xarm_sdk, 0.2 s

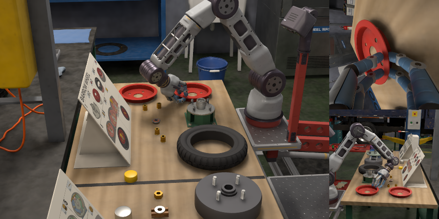R 691 -6 29, -53 -52 -67, 47 48 -74, 4, tips 18 -8 146, 18 12 147, -18 12 147, -18 -8 146. Base. Camera 868 1739 866, -5 -89 -46, -100 6 -1
arm.set_servo_cartesian([691.1, -6.5, 29.3, -132.2, -0.4, 135.1])
arm.set_gripper_position(26)
arm.move_thumb(18.4, -7.7, 146.1)
arm.move_index(18.4, 12.2, 146.8)
arm.move_middle(-18.4, 12.4, 146.5)
arm.move_ring(-18.4, -7.5, 145.9)
base.move(0.0, 0.0, 0.0)

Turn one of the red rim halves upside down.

arm.set_servo_cartesian([690.2, -7.9, 70.2, -134.0, -0.4, 135.1])
arm.set_gripper_position(0)
arm.move_thumb(18.4, -3.3, 144.3)
arm.move_index(18.4, 0.4, 142.3)
arm.move_middle(-18.4, 1.7, 142.4)
arm.move_ring(-18.4, -0.5, 142.3)
base.move(0.0, 0.1, 0.0)
